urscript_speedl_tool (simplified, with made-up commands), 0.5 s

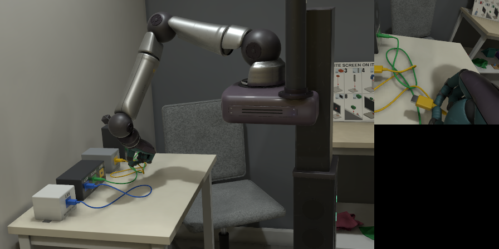R -203 557 1614, -22 94 26, 69 -3 72, 0, tips 18 39 105, 19 52 107, 7 45 63, -10 43 56, -22 42 50. Base. Camera 615, -1 25 97, 100 5 0

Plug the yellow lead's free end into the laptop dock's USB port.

speedl(in_tool([0.006, -0.060, 0.044, 0.22, 0.05, -0.69]), a=5)
rq_move(255)
set_thumb([0.000, 0.000, 0.000])
set_index([0.000, 0.000, 0.000])
set_middle([0.000, 0.000, 0.000])
set_ring([0.000, 0.000, 0.000])
set_little([0.000, 0.000, 0.000])
set_base([0.000, 0.000, 0.000])
